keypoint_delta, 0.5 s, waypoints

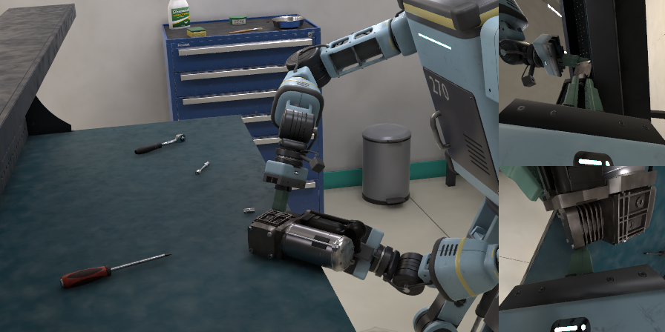R 27 659 1464, -26 91 -33, -52 -42 -74, 0. L 124 689 1429, -89 -37 27, -45 79 -41, 13. Base. Camera 697, -2 34 94, 100 5 0

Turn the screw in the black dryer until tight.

R501500499 L499501497506482498492522505 B500500500
